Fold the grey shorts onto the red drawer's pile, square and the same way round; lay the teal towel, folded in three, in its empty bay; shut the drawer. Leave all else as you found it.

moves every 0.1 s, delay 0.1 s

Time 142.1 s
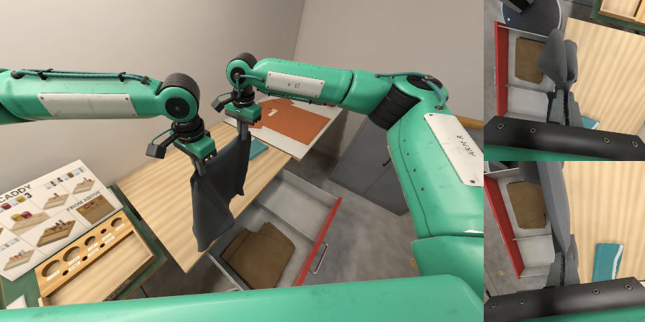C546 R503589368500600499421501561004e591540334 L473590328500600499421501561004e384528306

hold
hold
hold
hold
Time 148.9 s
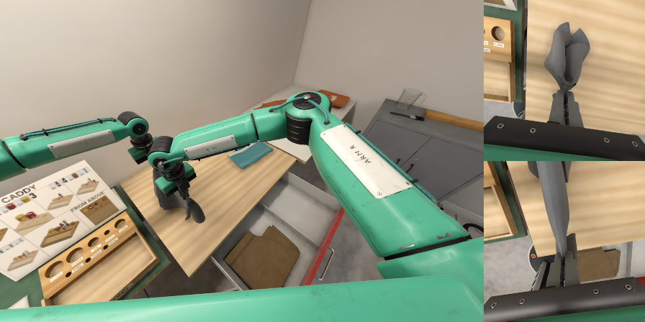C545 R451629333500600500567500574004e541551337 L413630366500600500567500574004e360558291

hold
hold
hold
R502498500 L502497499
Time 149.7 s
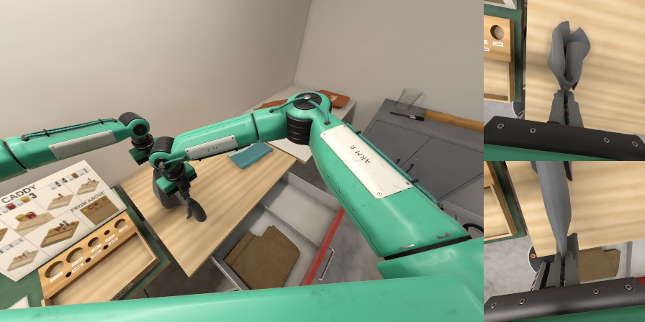C545 R451629333500600500567500574004e541551337 L414630366500600500567500574004e361558291

hold
hold
hold
hold
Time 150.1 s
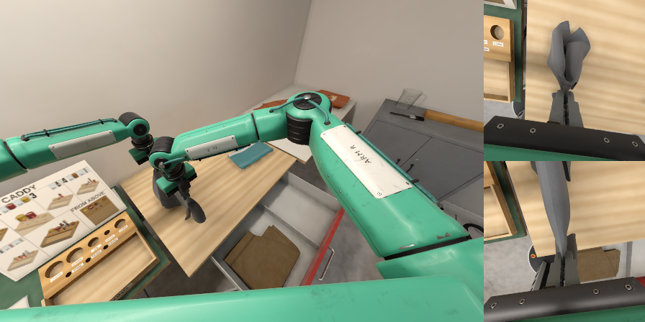C545 R451629333500600500567500574004e541551337 L414630366500600500567500574004e361558291

hold
hold
hold
hold
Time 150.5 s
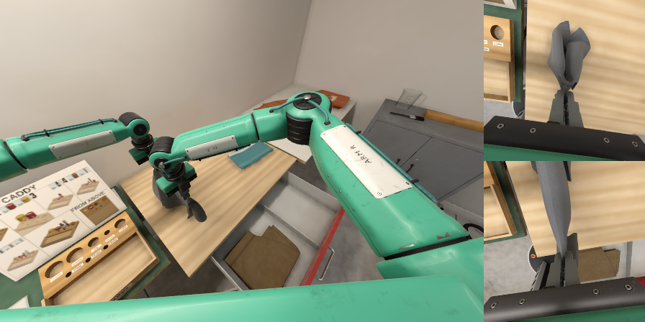C545 R451629333500600500567500574004e541551337 L414630366500600500567500574004e361558291

hold
L501498499
hold
hold
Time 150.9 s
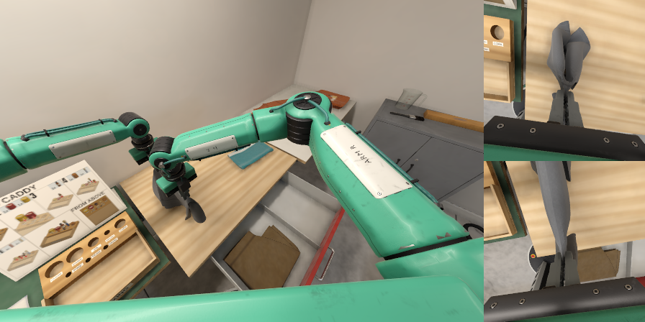C545 R451629333500600500567500574004e541551337 L413630366500600500567500574004e361558291

hold
hold
R508512496 L507512496
R514526495 L514526495
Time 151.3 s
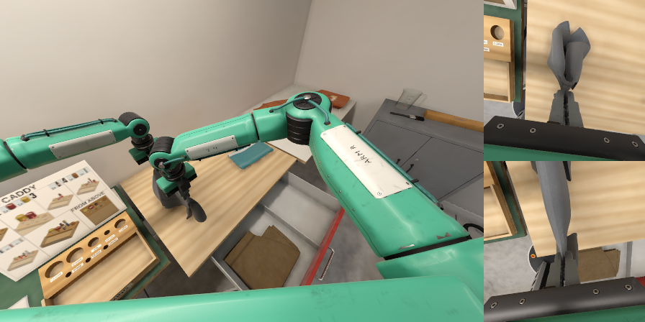C545 R451629333500600500567500574004e541551337 L413630366500600500567500574004e361558291

R516532497 L516533497
R515531503 L515530503
R516530508 L516530508
R518530512 L518529512e519513520
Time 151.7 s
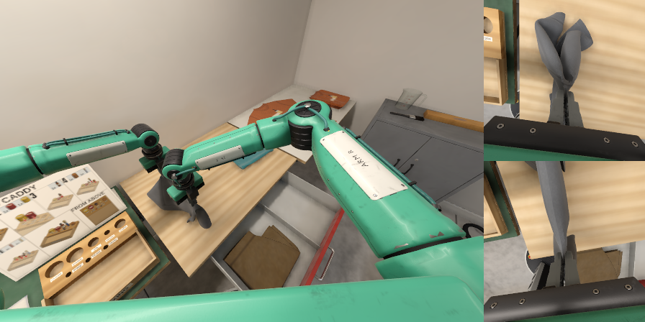C545 R457642333500600500567500574004e544557338 L419642366500600499567500574004e363563295

R521529516 L521529516e524512524
R524529519 L523528519e526516523
R524528521 L524528521e530519525
R523527521 L524527521
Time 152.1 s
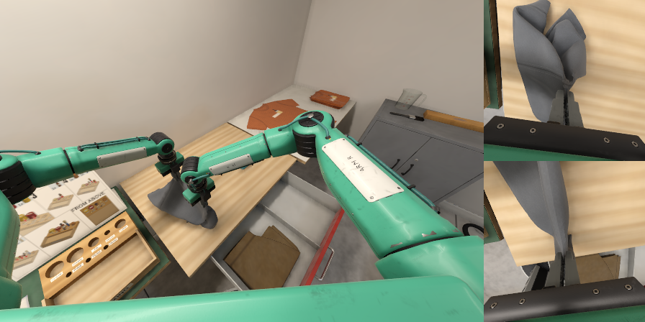C545 R465655340500600500567500574004e551564339 L427656373500600499567500574004e372569304

R521527520 L522527520
R521526520 L521525519
R520525518 L520525518
R519525517 L519524517
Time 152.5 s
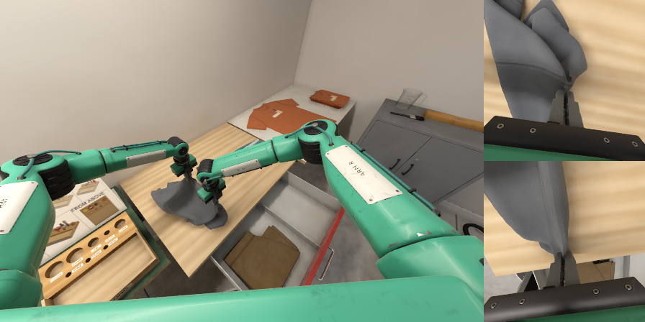C545 R473667349500600500567500574004e556571339 L435668382500600499567501574004e384577312

R518524517 L519524517
R518523517 L518523517
R518522517 L517522516
R517521516 L517521515
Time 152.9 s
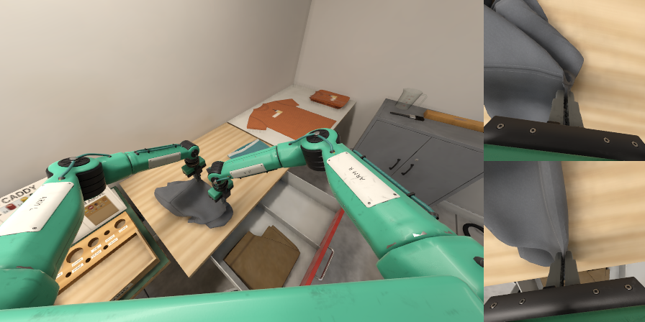C545 R481677357500600500567500574004e560577338 L443678389500600499567500574004e397585318

R516520515 L517519516
R515519515 L516518515
R515518515 L514517514
R513516513 L513516512
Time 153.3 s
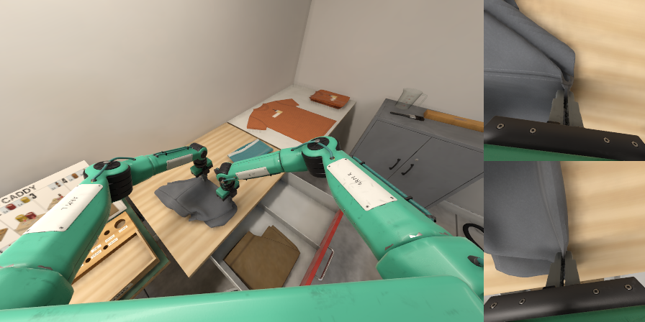C545 R487687364500600500567500574004e562583337 L449687397500600499567500574004e411592321

R508509507 L509509507
R503502502
L500498499
hold
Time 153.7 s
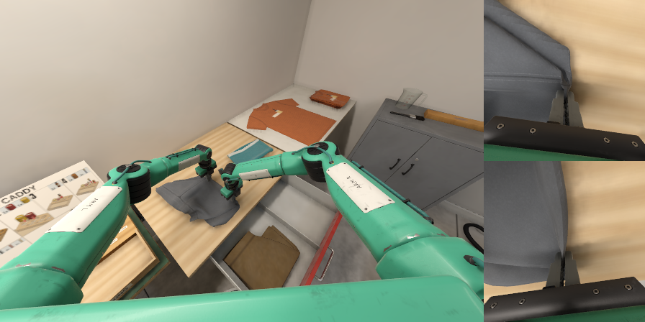C545 R491691367500600500567500574004e562586336 L453692400500600500567500574004e421596322

hold
hold
hold
R500499498 L500498498
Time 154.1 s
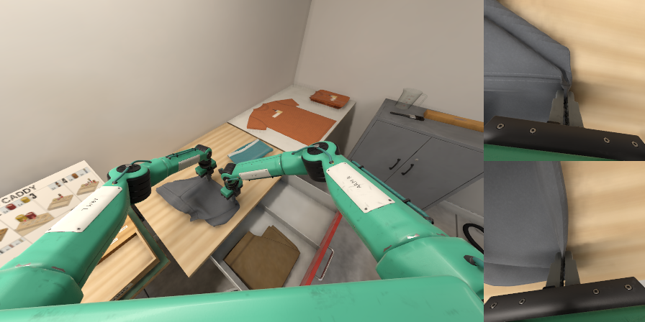C545 R491691368500600500567500574004e563586336 L453692400500600500567500574004e421596322

R499500498 L499499498
L499499498
hold
hold
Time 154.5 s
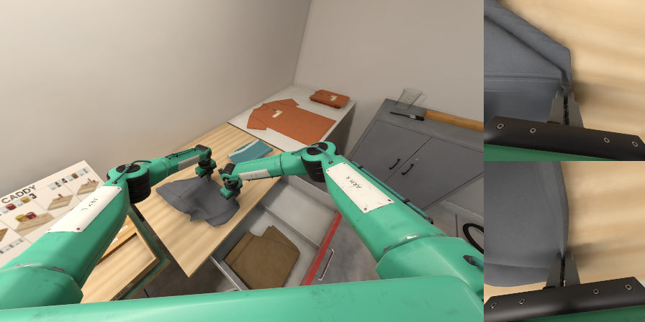C545 R490691367500600500567500574004e562586336 L453692400500600500567500574004e421596322

R501499499500500500518 L500498498500500500518
hold
hold
hold
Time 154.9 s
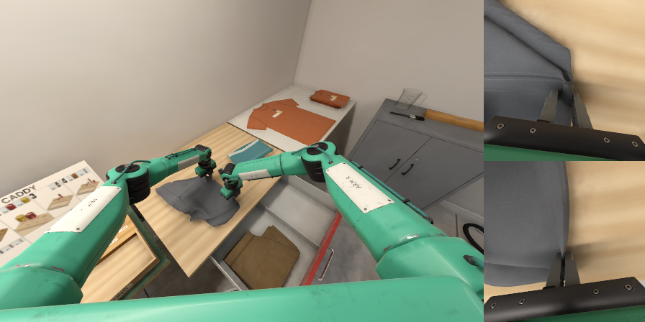C545 R490691367500600500567500574004e562586336 L452692400500600500567500574022e420596322

hold
hold
hold
hold
R500498499500500500518 L501498499500500500518
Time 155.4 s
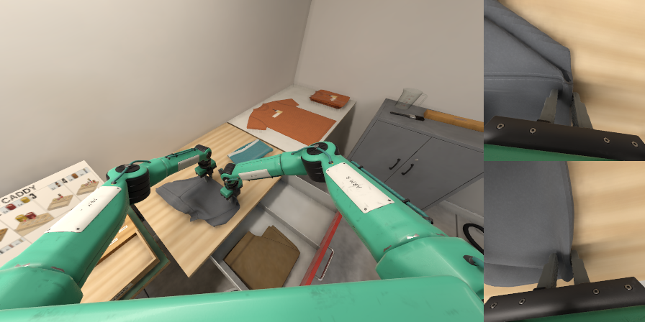C545 R490691367500600500567500574022e562586336 L452692400500600500567500574022e420596322

R500497499 L501497499
R500494499 L501494498
R501486499 L500485498e497490503
R504478498 L499477497
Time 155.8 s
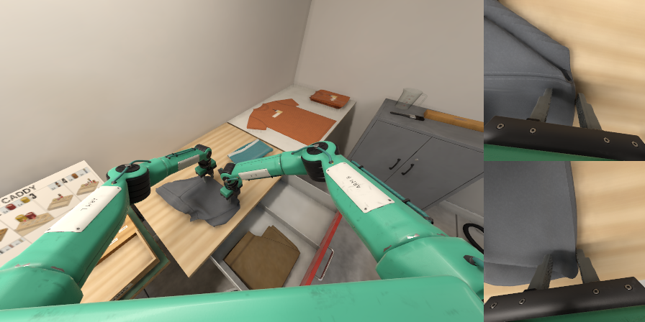C545 R490691367500600500567500574040e562586336 L453691400500600500567500574040e420596322

R517476491 L492474493500502500500
R532479484500499500500e535480503 L486476487500505500500
R540483480e540480501 L482477484500506500503
R541487479500499500500e540483498 L483478482500506500500
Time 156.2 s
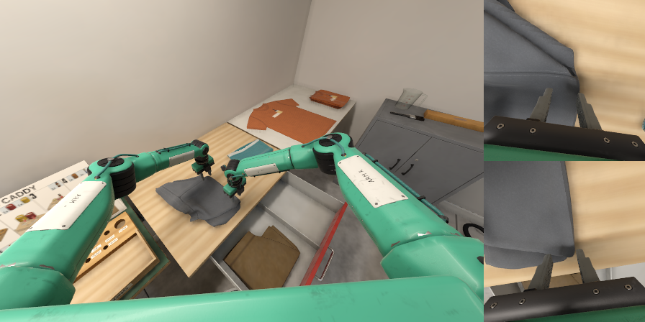C545 R497682364500600500567500575040e572578337 L450682398500600500569500572040e410588322

R540492478e537488496 L482481482500506500500
R540497477 L481483483500506500500
R541499476 L481486482500506500500
R542501475 L481488482500505500503
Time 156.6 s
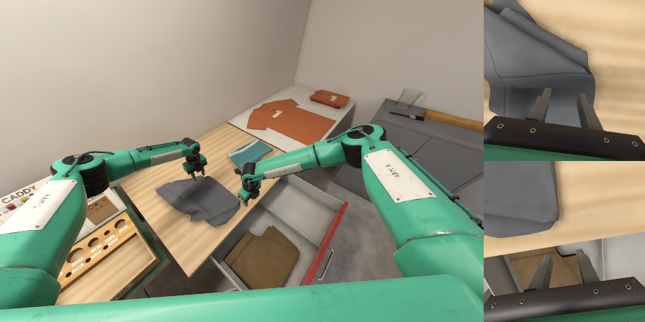C545 R514678356500600501566499575040e589572336 L442674391500600500575500566043e396582318

R542500475 L481491480500505500500
R542501475 L481492480499505500500
R542501474 L480492480499504500500e480493488
R542502473e542505478 L480493481500504500503e480491487
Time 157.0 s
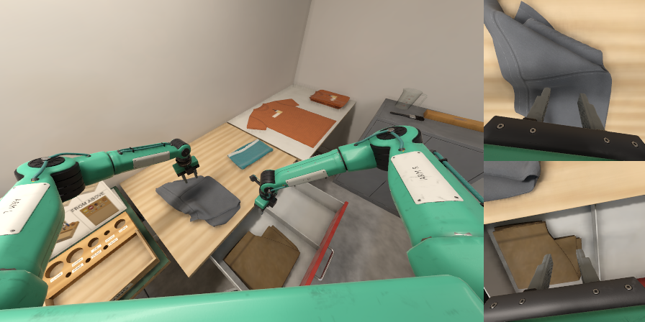C545 R531679346500600501566500575040e605570331 L434671383500600500580500560046e384579312

R542502474e544506474 L480493480500504500500
R542502473499500500497e542508471 L480493479500504500500
R541502473e540507469 L479494479500504500500
R541503473e541509464 L479495479500504500500
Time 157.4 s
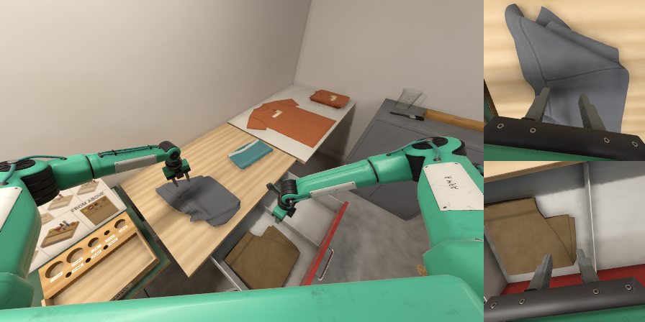C545 R549680335500600500566500575037e623571320 L425668375500600500584500555049e375575305

R540504474e536506465 L479495479500504500500
R540504474 L478495478500504500504
R539504474e531502463 L478496477500505500500
R538504475e530503460 L478496477500505500504
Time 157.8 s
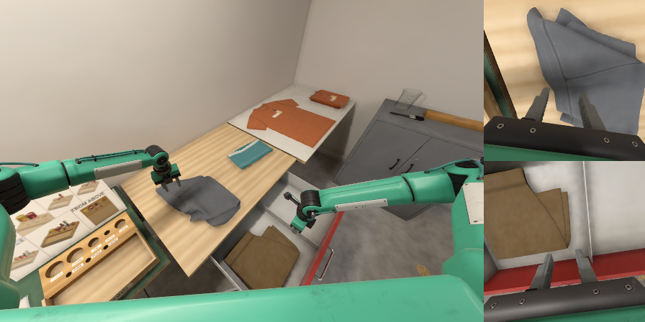C545 R566682324500600500566500575037e639573305 L416666367500600500587500550051e366573297

R536505475 L478496477500504500500
R535506476 L477497477499504500500
R535508475 L477499476499504500500
R535511475e519500462 L478499477500504500500
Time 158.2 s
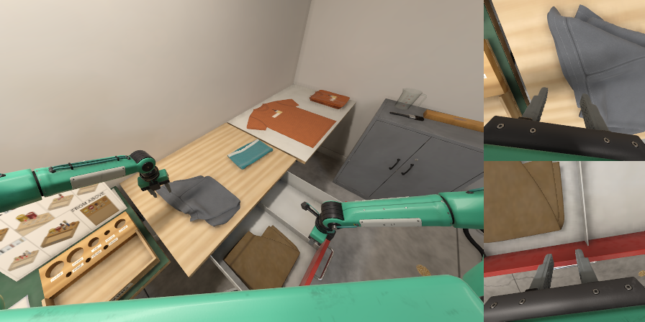C545 R581684315500600500566500575037e651573289 L407665358500600500590500544055e358571288

R535519475 L486499484
R534528476
R525534482
R515538490
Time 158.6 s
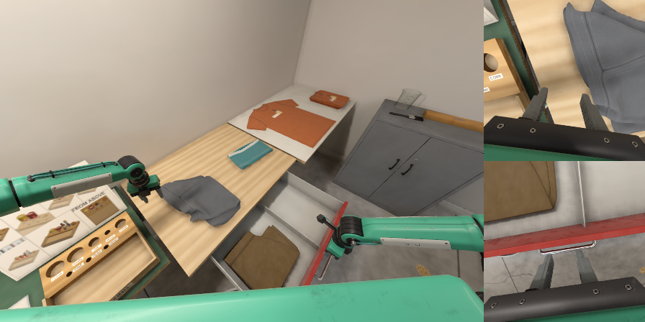C545 R596692305500600500566500575037e657574276 L401665352500600500591499541055e354570282

R505542496e491524511
R501542498
R499527498
R499509499501500500500
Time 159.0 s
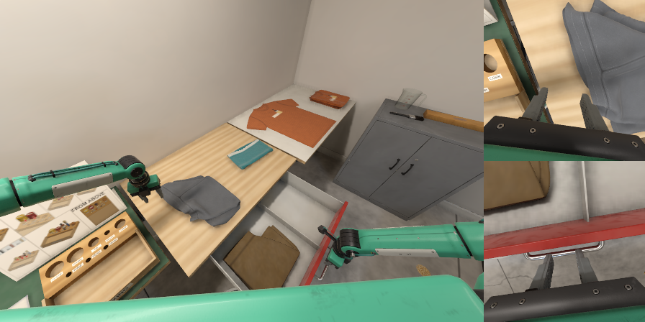C545 R600709302500600499566500575037e654583279 L401665351500600500591500541055e354570281

R500500499
hold
hold
hold
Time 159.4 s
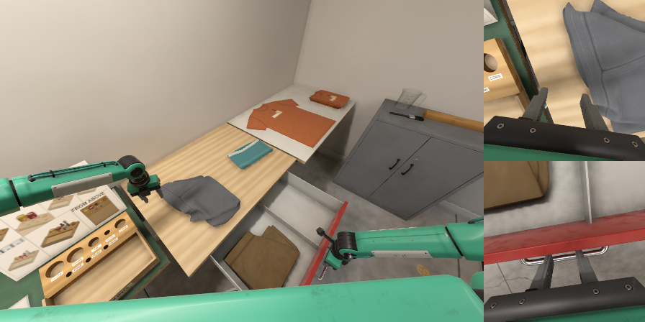C545 R600712302500600500566500575037e653584280 L401665351500600500591500541055e354570281

L499500500
hold
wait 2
R497499502
R494499505
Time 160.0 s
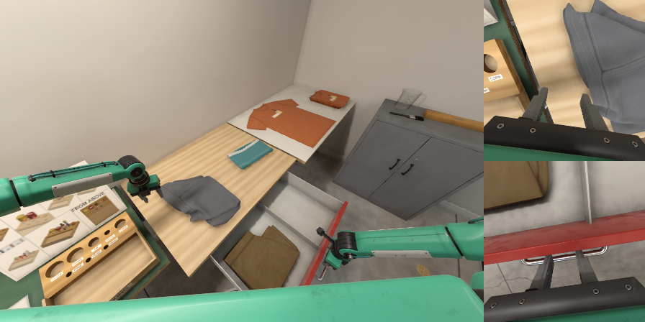C545 R600712302500600500566500575037e653584280 L401665352500600500591500541055e354570281

R491499507
R490500507
R488500509
R484500513
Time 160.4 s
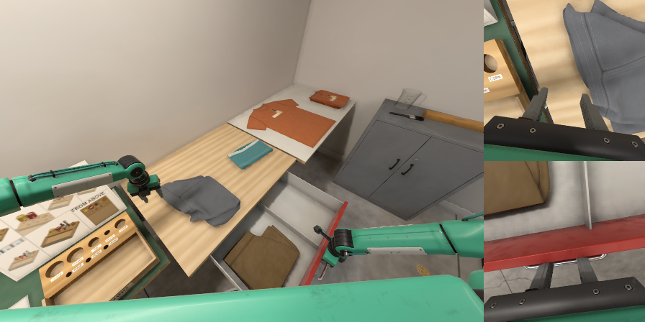C545 R597712304501600500566500575037e652585282 L401665352500600500591500541055e354570281

R479499517
R476499520
R473499523
R471499524e481508526
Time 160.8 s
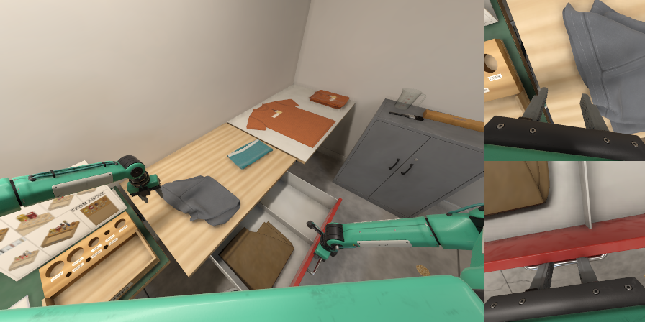C545 R590712310500600500566500575037e648588287 L401665352500600500591500541055e353570282

R469499526
R468499527
R468499527
R468499527
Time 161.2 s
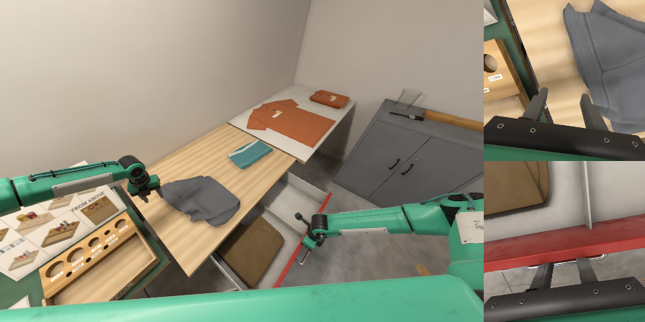C545 R579712320501600500566500575037e640592297 L401665352500600500591500541055e354570281

R468499527
R468499527
R470499525
R472499523e475505521
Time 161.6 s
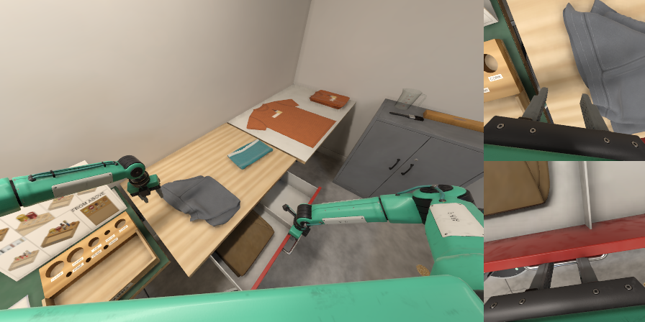C545 R567712331501600500566500575037e631596305 L401665352500600500591500541055e354570281

R475499520
R477499518
R481499515
R484499512
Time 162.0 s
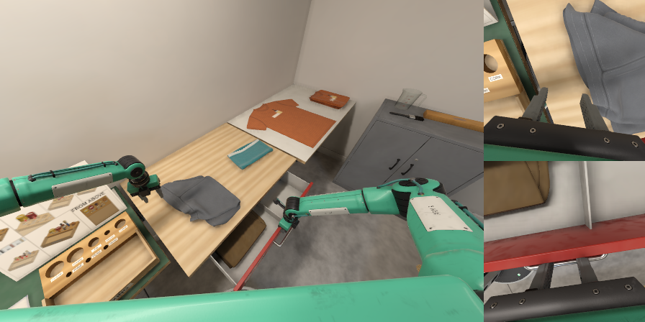C545 R558712339501600500566500575037e623597312 L401665352500600500591500541055e354570281

R487499509
R489499508
R492499505
R495498502
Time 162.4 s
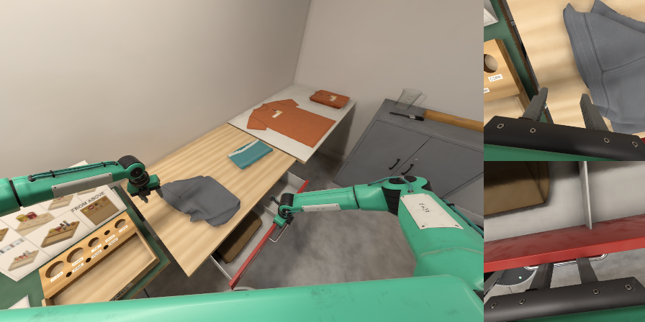C545 R553712343501600500566500575037e619598314 L401665351500600500591500541055e354570281

R499490499
R502480496500500501507
R504466494500505500500
R503457492500511500506e518479496
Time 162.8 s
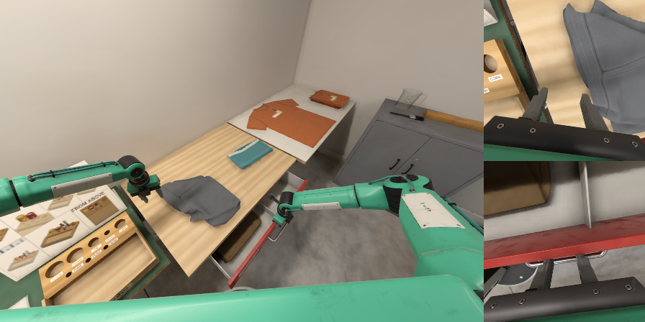C545 R553708343500600500566500575044e621597314 L401665351500600500591500541055e354570281

R497450492500515500500e515478498
R491449493500516500506e510480500
R485454496500516500500e503484504
R481462497500516500500
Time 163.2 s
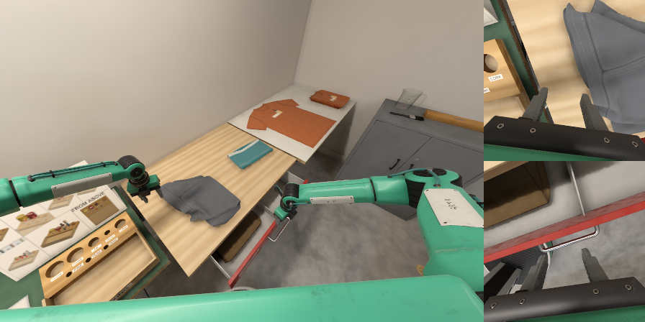C545 R551689340500600500579500561056e627588313 L401665351500600500591500541055e354570281

R481473498500514500500
R485483499500511500500
R493493499
R498498499
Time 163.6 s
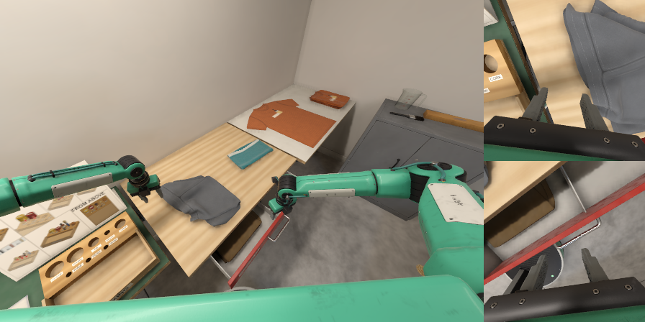C545 R544676340500600500590500543056e626585315 L401665351500600500591500541055e354570281

L501499499
hold
hold
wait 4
B502499501
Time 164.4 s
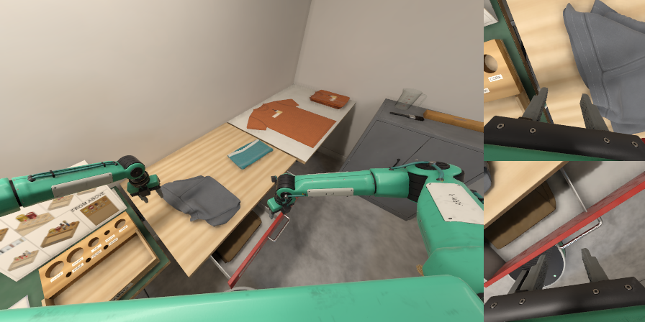C545 R543676340500600500591500542056e626585315 L401665351500600500591500541055e354570281

B506494505
R501500499 B512488510
B519481515
B526476519
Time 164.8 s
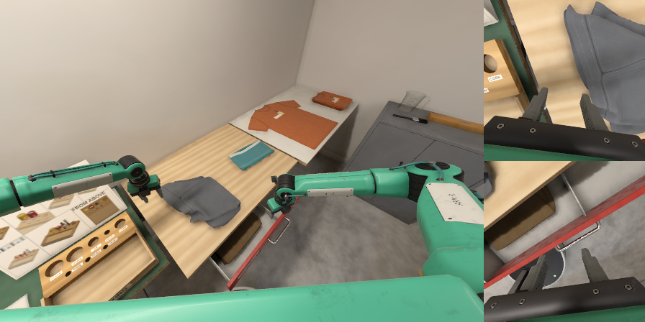C545 R544676340500600500591500543056e626585315 L401665352501600500591499541055e354570282

B532470524
B537465528
B542461531
B546457534
